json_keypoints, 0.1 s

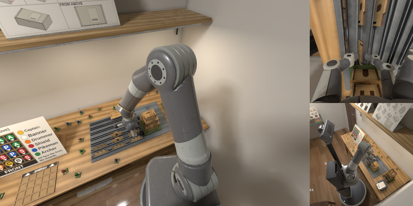R 396 278 892, 0 0 -100, 95 32 0, 14, tips 0 -20 175, 30 125 157, 0 18 178, -30 124 157. Base. Camera 16 150 1646, 64 -5 -77, -8 -100 0
{"arm": {"points": [395.9, 278.0, 1011.5, 379.2, 273.0, 891.6, 411.9, 283.8, 891.5], "thumb": [0.0, -19.8, 175.3], "index": [30.3, 125.0, 156.7], "middle": [0.0, 18.0, 177.8], "ring": [-30.3, 124.1, 157.4]}, "base": [0.0, 0.0, 0.000]}

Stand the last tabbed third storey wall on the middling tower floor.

{"arm": {"points": [395.7, 278.1, 998.4, 379.4, 273.2, 878.4, 411.8, 284.0, 878.4], "thumb": [0.0, -19.9, 175.3], "index": [30.3, 125.7, 156.5], "middle": [0.0, 17.4, 177.7], "ring": [-30.3, 124.4, 157.8]}, "base": [0.1, 0.0, 0.000]}
